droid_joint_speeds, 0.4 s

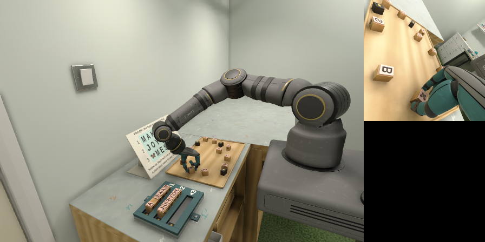R joints 26 77 57 82 111 -97 2, 450 6 22, 0 -1 -100, -71 -70 0, 12, tips 13 21 105, 12 55 106, 5 36 62. Torso joints 573. Base. Camera 126 595 452, 49 -81 -31, -87 -49 -7

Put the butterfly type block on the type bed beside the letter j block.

[0.04, -0.13, 0.08, 0.08, 0.09, -0.08, 0.02, 1.00, 0.002, 0.023, -0.007, 0.004, -0.016, -0.004, 0.001, 0.000, -0.010, 0.000, 0.000, 0.000, 0.000]
